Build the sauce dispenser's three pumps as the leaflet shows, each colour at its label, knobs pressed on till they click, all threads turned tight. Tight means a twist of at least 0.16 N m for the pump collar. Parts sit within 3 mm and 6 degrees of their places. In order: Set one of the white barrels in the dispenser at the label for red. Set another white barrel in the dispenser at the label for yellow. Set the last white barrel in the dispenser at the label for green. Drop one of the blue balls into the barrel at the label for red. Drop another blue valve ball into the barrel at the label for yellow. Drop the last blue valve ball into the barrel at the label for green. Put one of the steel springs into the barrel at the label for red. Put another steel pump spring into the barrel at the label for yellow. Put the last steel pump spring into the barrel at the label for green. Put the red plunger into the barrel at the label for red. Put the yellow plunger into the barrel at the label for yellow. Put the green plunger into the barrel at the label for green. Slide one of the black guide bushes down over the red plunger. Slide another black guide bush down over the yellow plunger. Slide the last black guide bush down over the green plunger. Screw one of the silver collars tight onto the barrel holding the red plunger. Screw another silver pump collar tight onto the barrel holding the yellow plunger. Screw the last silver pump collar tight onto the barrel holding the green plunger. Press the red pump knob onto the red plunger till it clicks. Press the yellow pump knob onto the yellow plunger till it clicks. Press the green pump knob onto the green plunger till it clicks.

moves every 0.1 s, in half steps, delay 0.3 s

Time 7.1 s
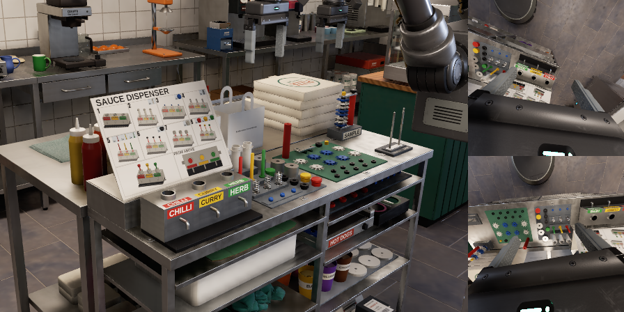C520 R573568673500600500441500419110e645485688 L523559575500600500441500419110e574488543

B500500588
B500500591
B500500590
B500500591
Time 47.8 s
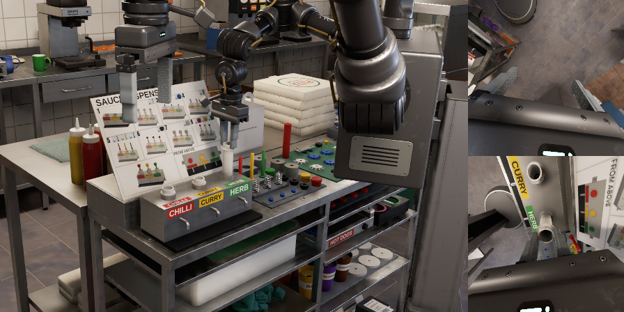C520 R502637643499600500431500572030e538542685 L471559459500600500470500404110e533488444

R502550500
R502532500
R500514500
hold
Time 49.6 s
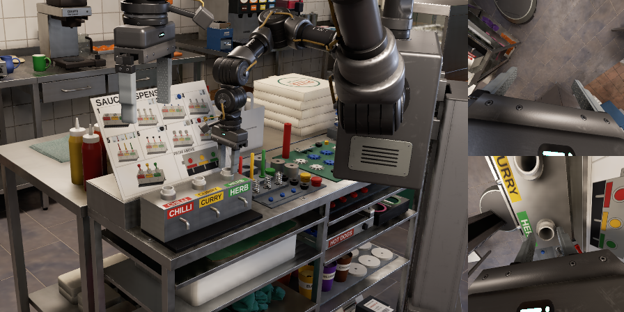C520 R502653643499600500431500572043e535554684 L471559459500600500470500404110e533488444

R611538557500500498496
R610560555
R592578544
R570586534e562576534
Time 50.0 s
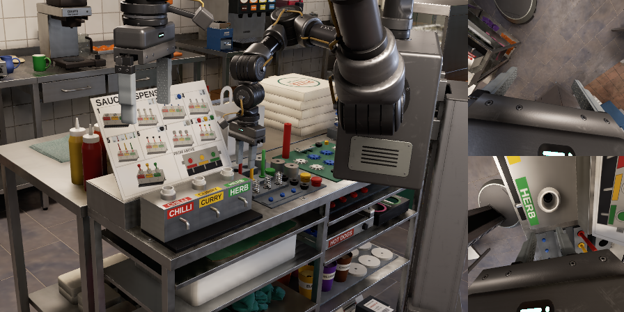C520 R518653650499600500431499572036e545553693 L471559459500600500470500404110e533488444

R544582521e541570519
R524568512
R509548504
R504534501
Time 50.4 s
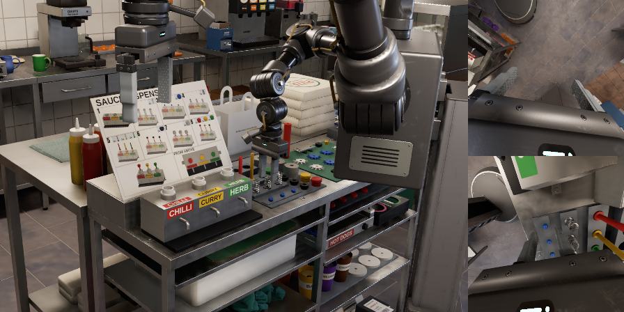C520 R534669659500600500431500572036e559564702 L471559459500600500470500404110e533488444

R500520498
hold
hold
hold
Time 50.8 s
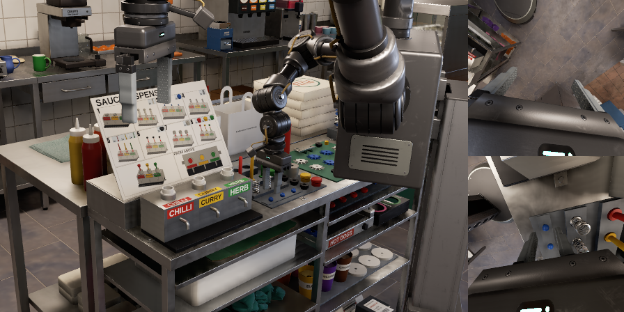C520 R537678660500600500431500572036e562572703 L471559459500600500470500404110e533487443

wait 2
R500510500
R502522500
R502530500
R502530500
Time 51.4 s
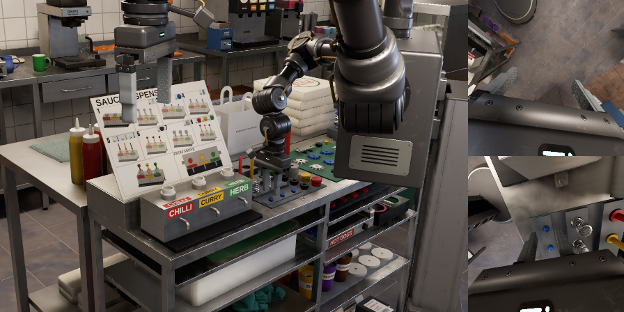C520 R537678660500600500431500572036e562573703 L471559459500600500470500404110e533487443

R500524500
R502516500
R500508500
hold
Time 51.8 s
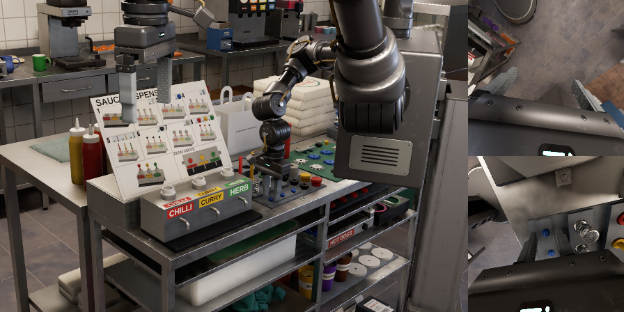C520 R537684660500600500431500572036e561576702 L471559459500600500470500404110e533487443

hold
R500500500500500500477
hold
hold
hold
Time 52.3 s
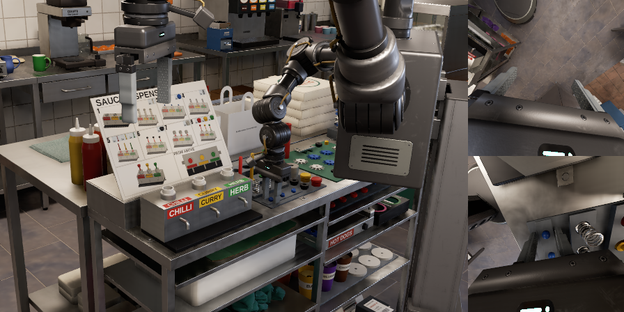C520 R537686660500600500431500572036e561578702 L471559459500600500470500404110e533487443

R500498500500500500497
hold
hold
hold
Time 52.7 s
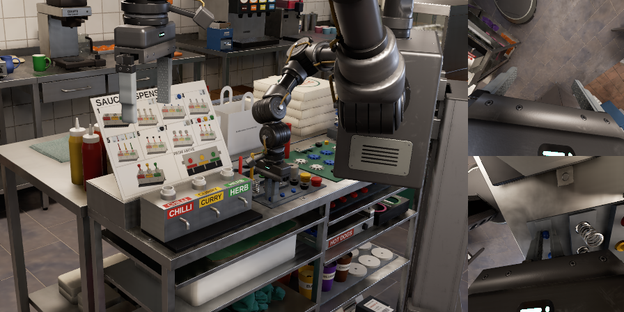C520 R537686660500600500431500572015e561578702 L471559459500600500470500404110e533487443

R500482500
R500460500
R498424500
R497396495e502428509
R482380481e484416500
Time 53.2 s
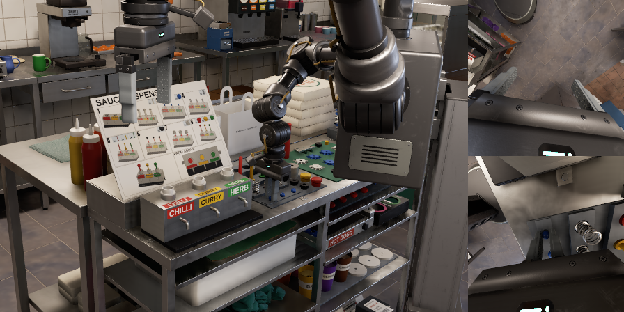C520 R537683660500600500431500572015e561577702 L471559459500600500470500404110e533487443

R464380462e457416481 Le502500500
R438404437e424434458
R416430417e397448435
R405460404e385468417
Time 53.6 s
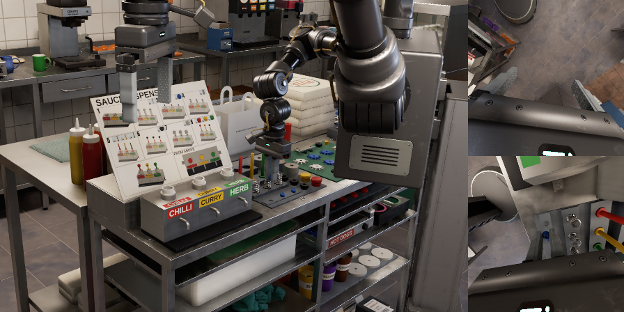C520 R535664658499600500431500572015e562565704 L471559460500600500470500404110e533487443

R399480400e389480410
R398494404
R393496409
R390494414
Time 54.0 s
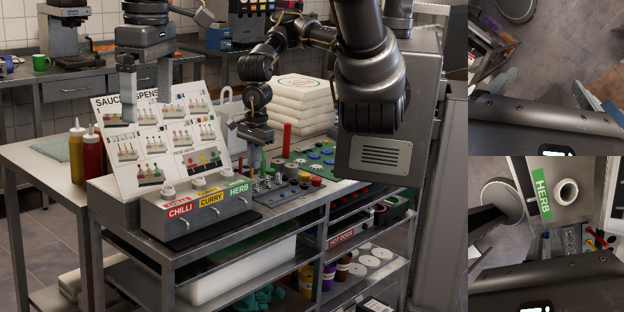C520 R519651642500600500431500572015e544555692 L471559459500600500470500404110e533487444

R384488421
R369482422
R359482421
R370492428
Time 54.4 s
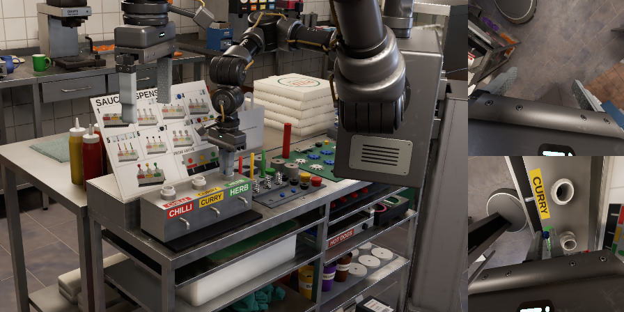C520 R498650624500600500431500572015e526554674 L471559459500600500470500404110e533487443

R391506442
R418516459
R441518473
R466520487
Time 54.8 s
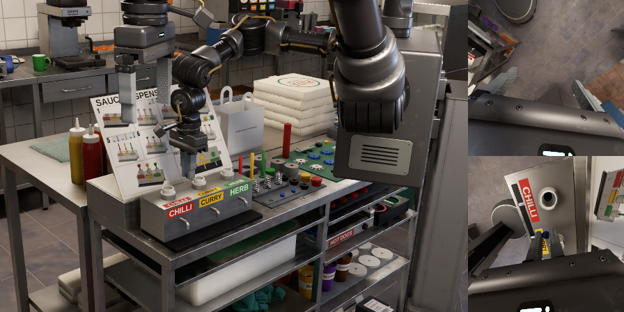C520 R472648609501600500431501572015e514554651 L471559459500600500470500404110e533487443

R486518497
R497514503
hold
hold
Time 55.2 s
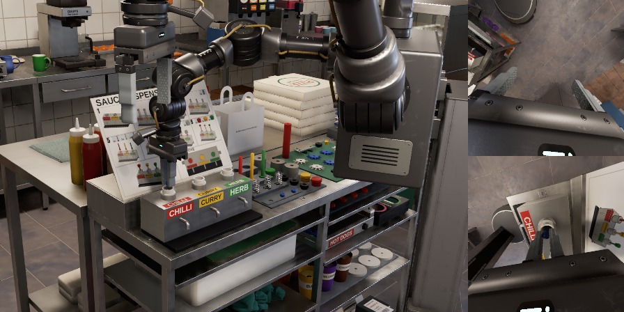C520 R462651604500600500431500572015e509558635 L471559459500600500470500404110e533487443

hold
hold
R500500500500500500511
hold
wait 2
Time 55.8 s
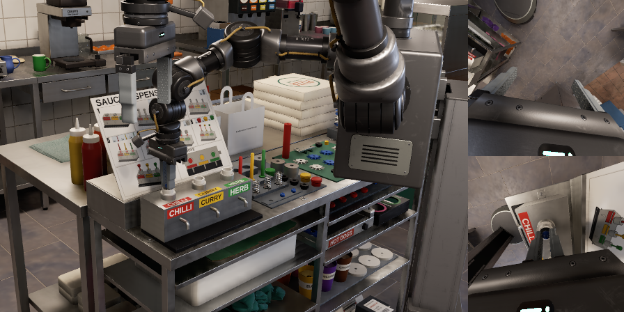C520 R461653604500600500431500572015e509559635 L471559459500600500470500404110e533487443

R506490501
R512476503
R537474509
R577488515e519476571
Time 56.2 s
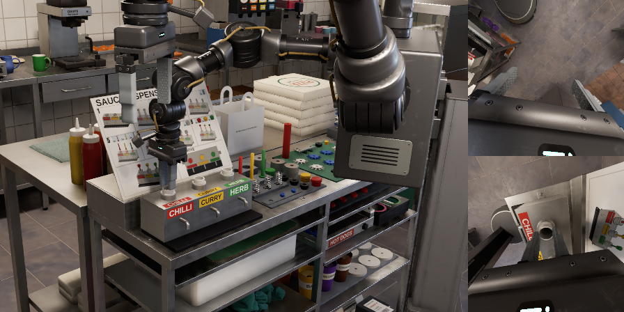C520 R461653604500600500431500572026e509559635 L471559459500600500470500404110e533487443

R611504526500500500503
R629514535
R640520541
R650526544
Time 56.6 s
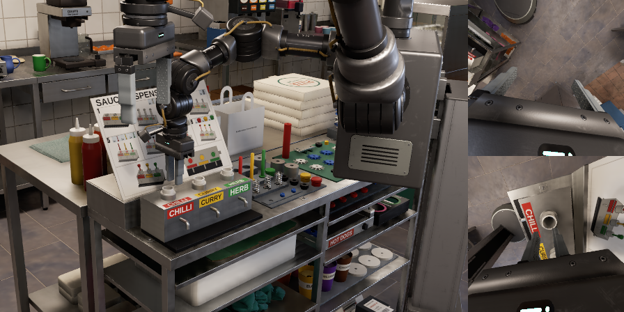C520 R468649606500600500431500572026e511556642 L471559459500600500470500404110e533487443

R645528547
R633530552
R618530563500500498503
R609532577
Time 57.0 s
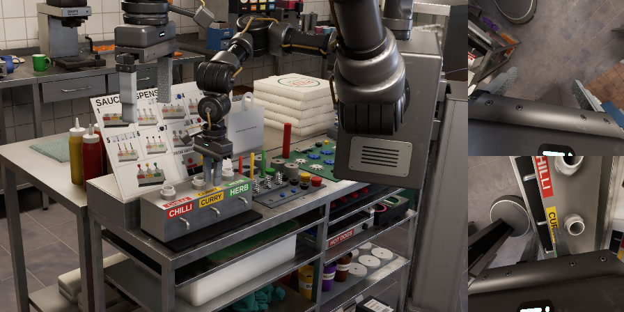C520 R495653613499600500431499572029e519557662 L471559460500600500470500404110e533488444

R602528596e580520599
R595524615e607514609
R591524630e636514617
R583528638e657516612
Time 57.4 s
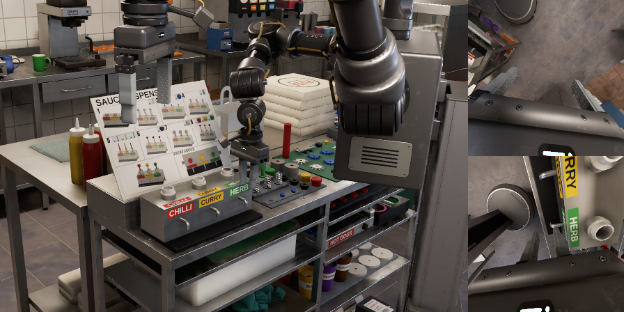C520 R519658625499600500431499572031e529562678 L471559459500600500470500404110e533488444

R572538632e656516593
R558548614500500500503e635518563
R543552585e602526538
R527552558e565526520
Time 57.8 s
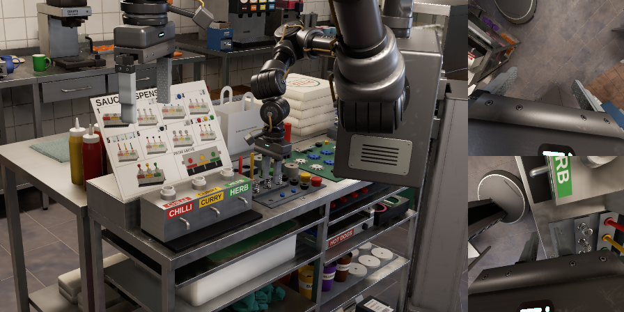C520 R536663649500600500431500572032e554565699 L471559459500600500470500404110e533487443

R514546534
R504534516
R501522504
hold
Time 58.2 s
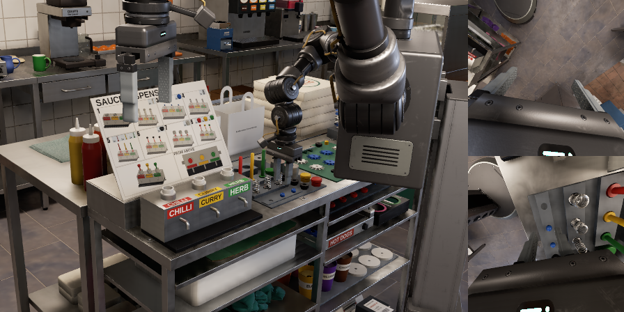C520 R546673667500600500431500572035e576570709 L471559460500600500470500404110e533488444

hold
hold
hold
hold
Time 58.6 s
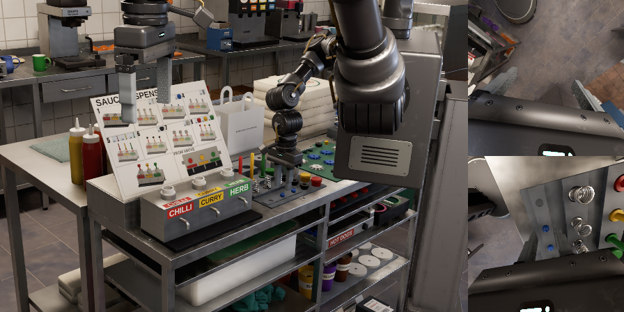C520 R547678669500600500431500572035e577572709 L471559459500600500470500404110e533487444

R500512500
R500522500
R502530499
R502528500
R502524499
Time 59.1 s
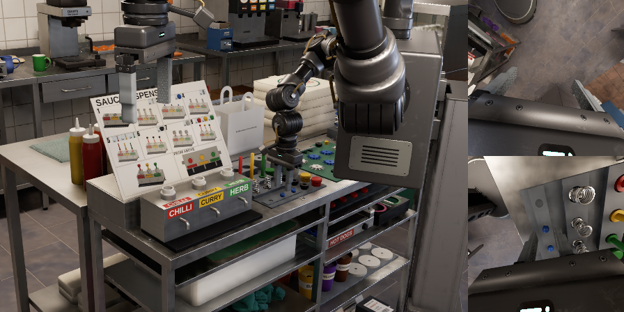C520 R546680669500600500431500572035e577573709 L471559459500600500470500404110e533487444

R500516500
R500508498
R500504500
hold
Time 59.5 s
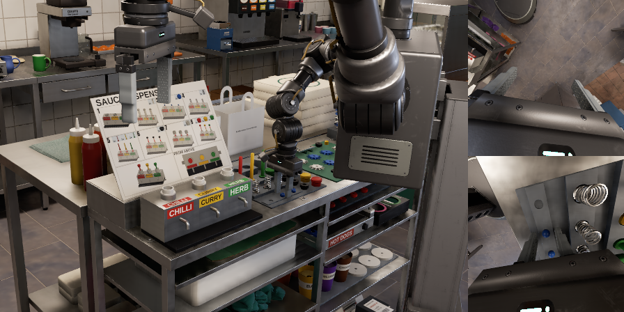C520 R547685669500600500431500572035e576576708 L471559459500600500470500404110e533487444

R500500500500500500478
hold
hold
hold
hold
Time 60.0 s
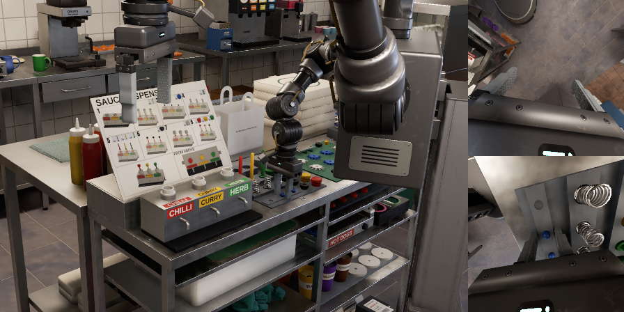C520 R547686669500600500431500572035e576577708 L471559459500600500470500404110e533487444

hold
hold
R500500500500500500497
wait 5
R500484498
R498466491
R486448466
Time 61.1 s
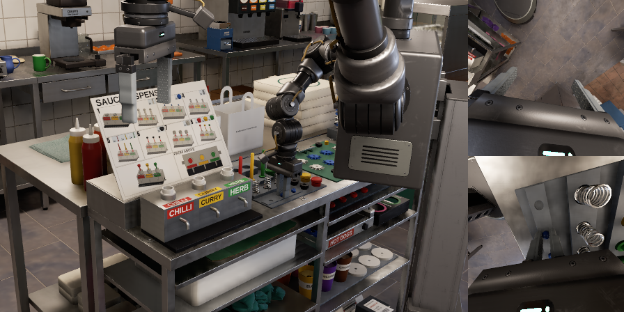C520 R547686669500600500431500572015e575577708 L471559459500600500470500404110e533487444

R475442436e435474480
R462440406e396474461
R453446391e373474445
R443450381
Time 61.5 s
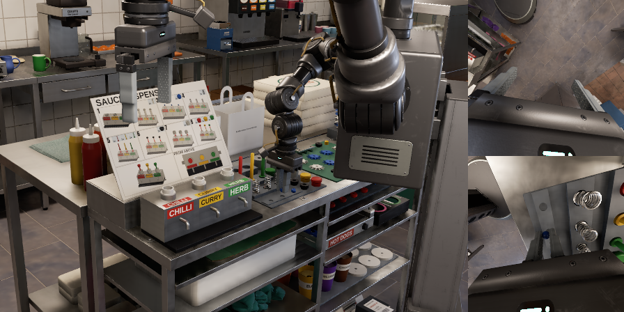C520 R545679665499600500431500572015e575574708 L471559460500600500470500404110e533487444

R439452383
R427456397
R415458419
R398456439
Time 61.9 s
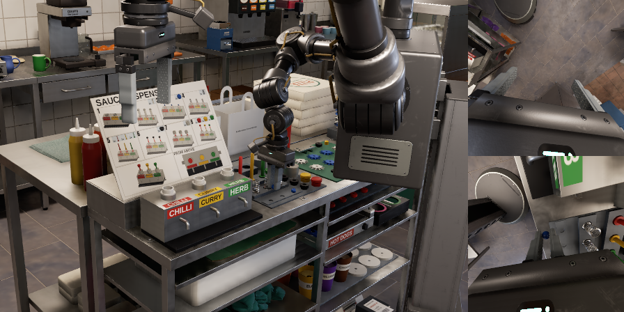C520 R536668644500600500431500572015e552569698 L471559459500600500470500404110e533487444

R385450457
R365448470e454450445
R357450478e457454442
R364462484e459466440
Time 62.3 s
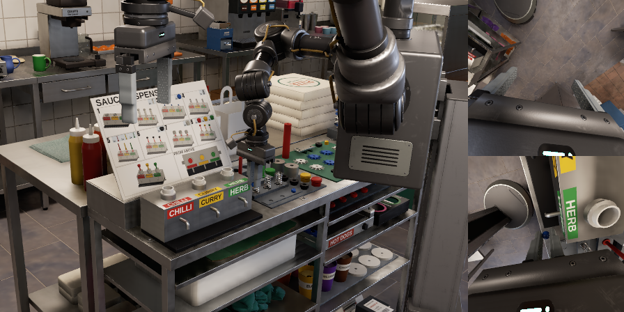C520 R518659629500600500431500572015e533564682 L471559459500600500470500404110e533487444

R387480488
R417496494
R439504495
R467512500
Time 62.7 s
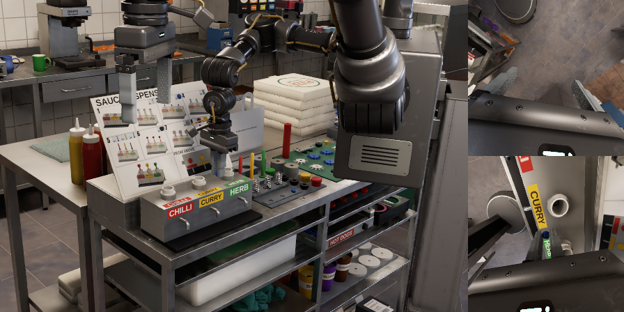C520 R492651624500600500431500572015e524555671 L471559459500600500470500404110e533487443

R487516501
hold
hold
hold
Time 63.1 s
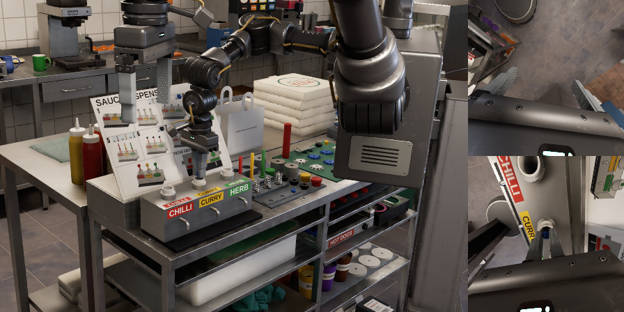C520 R481652623500600500431500572015e519556663 L471559459500600500470500404110e533487444

R500500500
hold
hold
R500500500500500500511
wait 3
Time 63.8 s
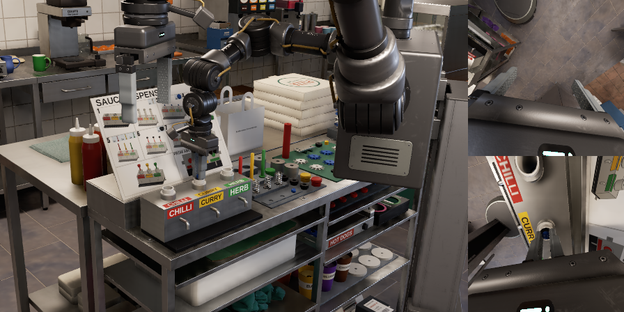C520 R481653623500600500431500572015e519557663 L471559459500600500470500404110e533487444

R506492501
R512478503
R537476507
R575492513
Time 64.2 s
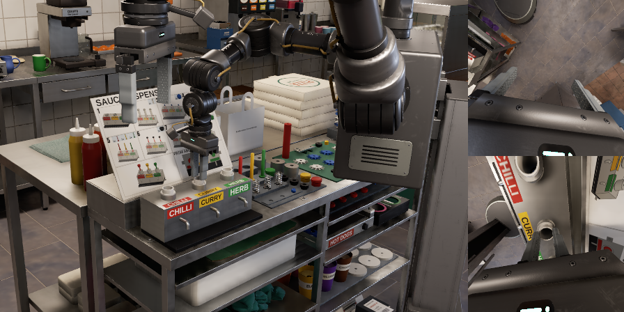C520 R481653623500600500431500572026e519557663 L471559459500600500470500404110e533487444

R613510520500500500503
R631522527
R643530532
R646536533e552524565
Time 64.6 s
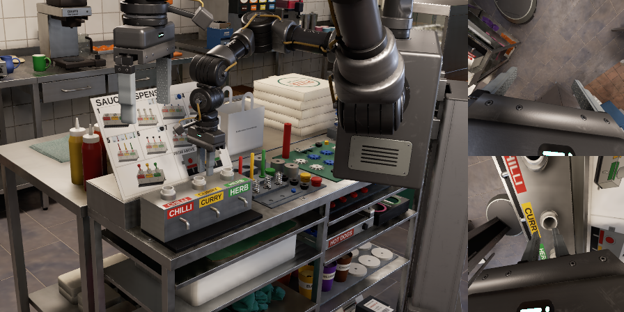C520 R488650625500600500431500572026e522555668 L471559459500600500470500404110e533487444

R639540539
R624540550
R610540571500500498503
R597534590
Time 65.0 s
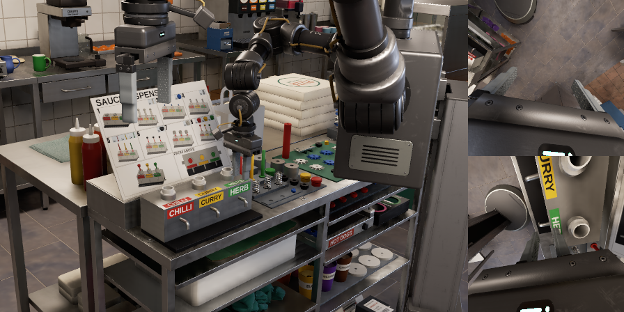C520 R515655630499600500431499572029e532559681 L471559460500600500471500404110e533487443

R591534614
R586536633
R575540636
R562544623
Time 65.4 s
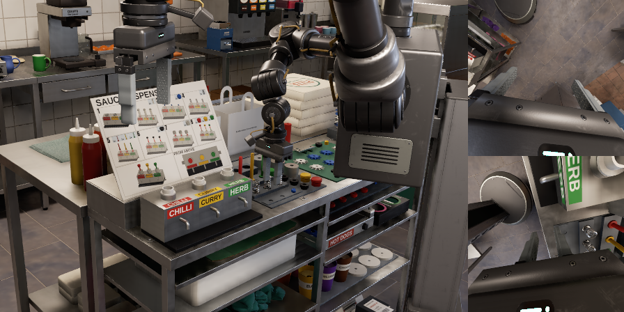C520 R537663643500600500431500572032e548566696 L471559459500600500471500404110e533487443

R544542596500500500503
R529538571
R515532545
R509526523
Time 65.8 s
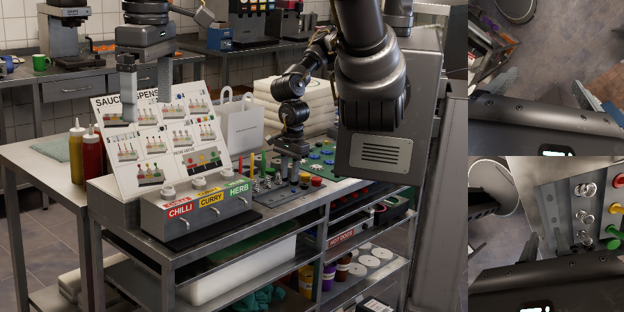C520 R552670668500600500431500572032e582569710 L471559460500600500470500404110e533487443

R502518507
hold
R500502500
hold
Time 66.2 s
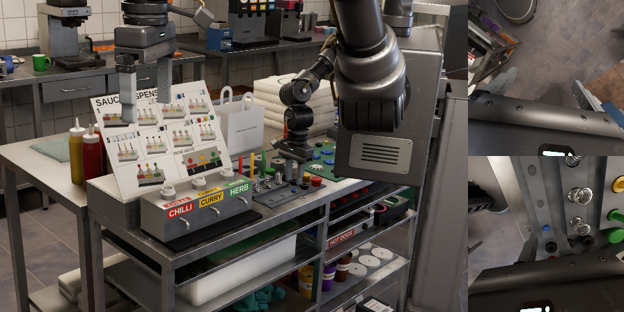C520 R556677678500600500431500572035e593571712 L471559459500600500471500404110e533487443

hold
hold
R500512500
R500522500
R502530500
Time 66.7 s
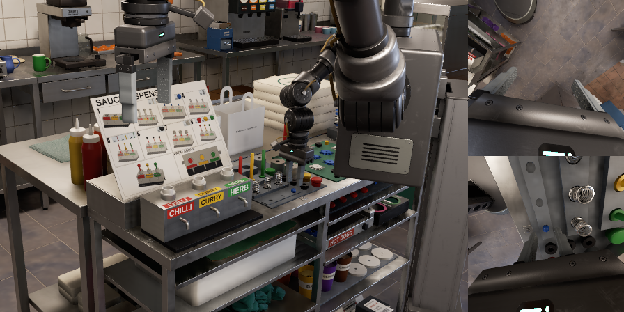C520 R557678679500600500431500572035e593571712 L471559459500600500470500404110e533487443

R502528500
R502524499
R500516498
R500508498
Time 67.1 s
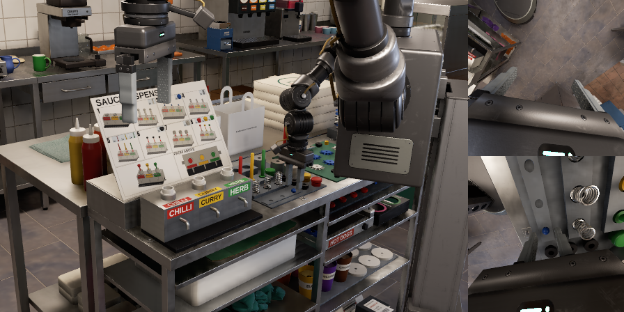C520 R557682679500600500431500572035e592573711 L471559459500600500470500404110e533487443

hold
hold
R500500500500500500478
hold
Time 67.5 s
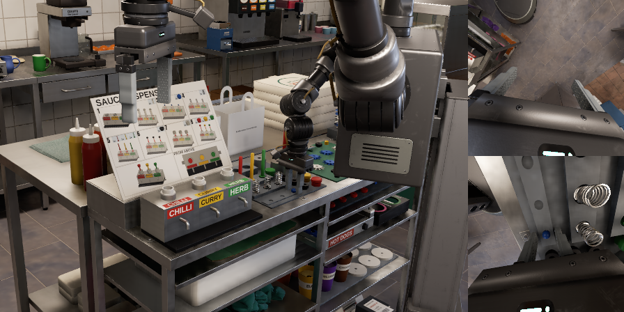C520 R557685678500600500431500572035e591575711 L471559459500600500470500404110e533487443

hold
hold
hold
hold
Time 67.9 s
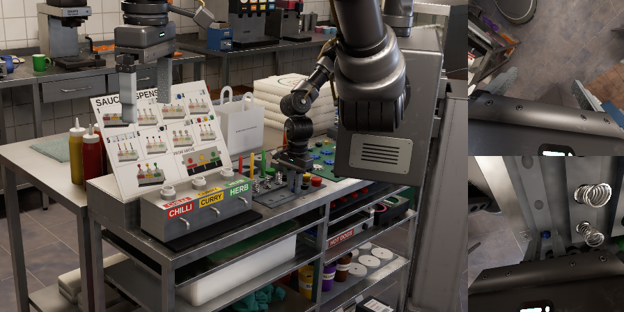C520 R557686678500600500431500572015e591575711 L471559459500600500470500404110e533487443

R498482500500500500497
R491462496
R468442480
R443432463
R419432446
R405438437e388474476
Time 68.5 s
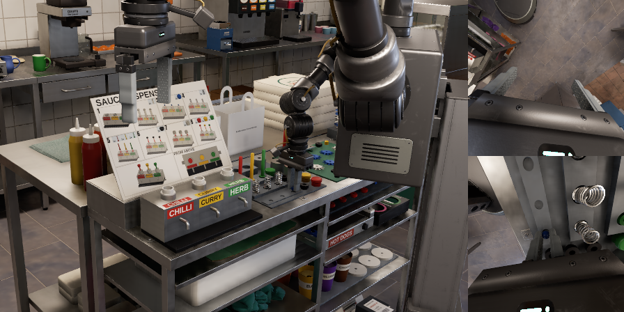C520 R556682678500600500431500572015e591574711 L471559460500600500470500404110e533487443

R391440427e369468463
R379436422e360460448
R374434419e363456437
R373432416
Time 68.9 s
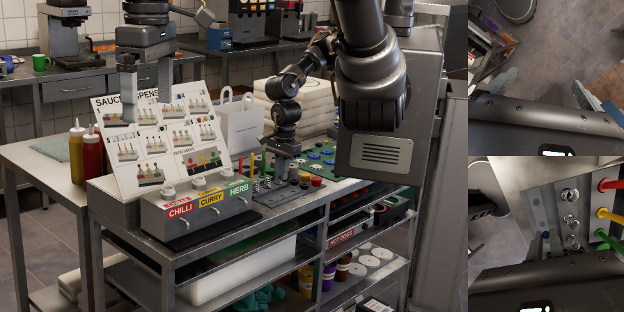C520 R543670669500600500431500572015e577569709 L471559459500600500471500404110e533487443

R389444425
R405458435
R429476453
R448490468
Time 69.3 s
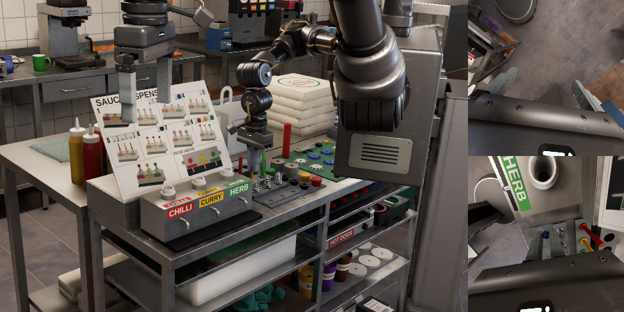C520 R518657654500600500431500572015e551561697 L471559459500600500471500404110e533487443

R471504482
R489512493
R500512500
hold
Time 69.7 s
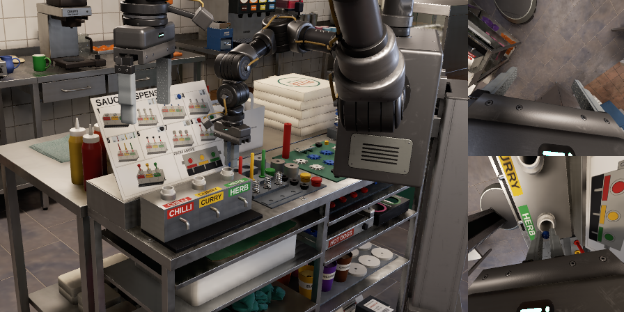C520 R503651643500600500431500572015e537558687 L471559459500600500470500404110e533487443

hold
hold
hold
R500500500500500500511
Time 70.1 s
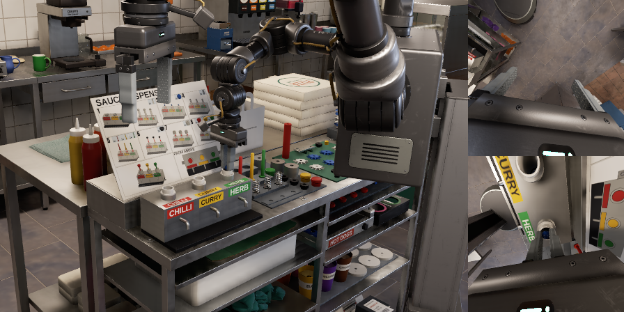C520 R501653642500600500431500572015e536559685 L471559459500600500470500404110e533487443

hold
hold
hold
R501492502
R506480508
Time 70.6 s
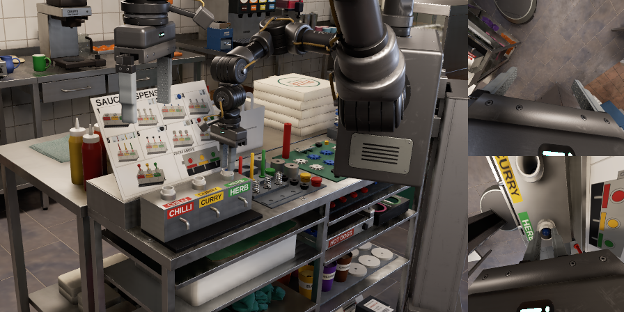C520 R501653642500600500431500572026e536559685 L471559459500600500470500404110e533487443

R522478528500500500505
R547494557
R569516585500500500505
R578532598
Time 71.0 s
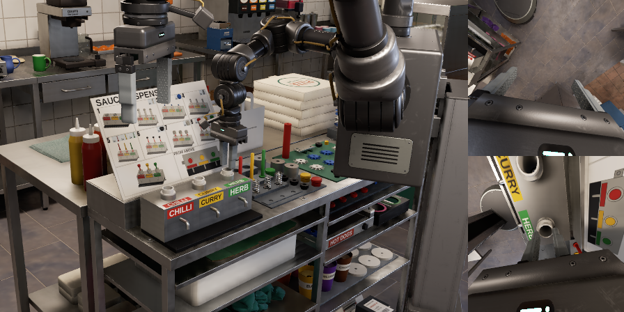C520 R502650643500600500431500572030e537558686 L471559459500600500470500404110e533487443

R577548596500500500505e594522563
R571564588e589530549
R553568567e566534533
R534562544
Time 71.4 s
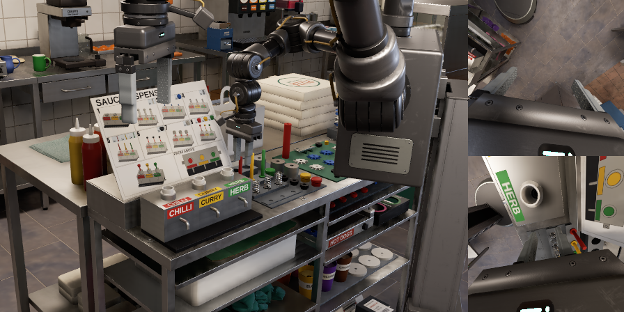C520 R515654659500600500431500572040e550559697 L471559459500600500470500404110e533487443

R517546521
R506532510
R501518502
hold
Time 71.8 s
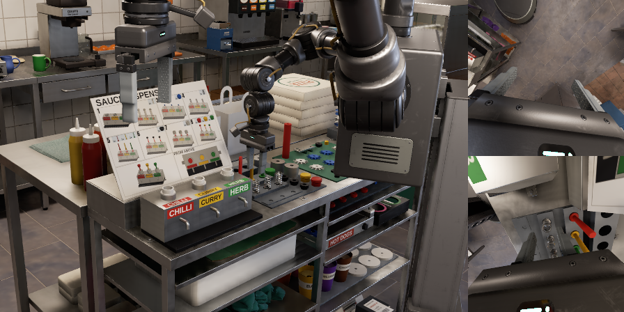C520 R525666671500600500431500572041e564565704 L471559459500600500470500404110e533487443

hold
R500500500
hold
hold
